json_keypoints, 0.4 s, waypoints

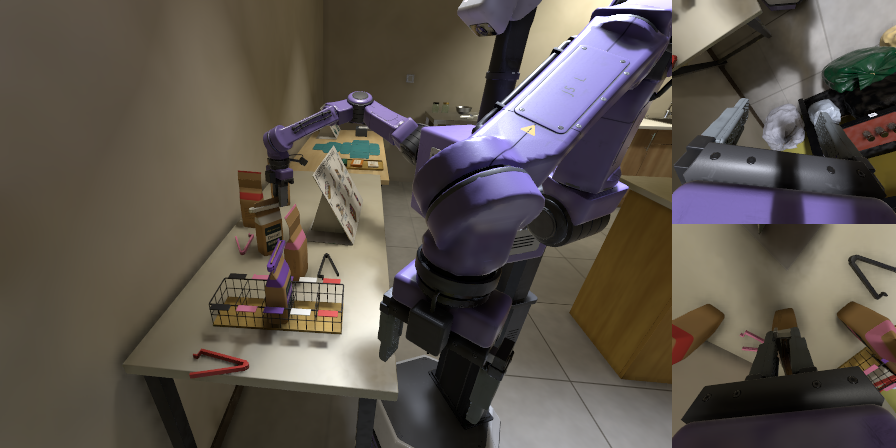R 494 -397 998, 3 1 -100, -42 91 0, 21. L 441 419 1137, 0 0 -100, -51 86 0, 94. Base. Camera 610 603 1440, -27 -84 -47, -96 29 2
{"right": {"points": [490.6, -398.3, 1117.9, 502.8, -415.2, 998.0, 485.6, -378.5, 997.9]}, "left": {"points": [440.2, 419.3, 1257.1, 411.2, 468.1, 1136.9, 469.9, 370.3, 1137.2]}, "base": [0.0, 0.0, 0.000]}

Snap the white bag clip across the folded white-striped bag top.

{"right": {"points": [491.3, -398.0, 1118.1, 506.8, -421.7, 998.2, 483.3, -371.4, 998.1]}, "left": {"points": [440.0, 419.5, 1257.0, 411.0, 468.2, 1136.9, 469.7, 370.5, 1137.2]}}
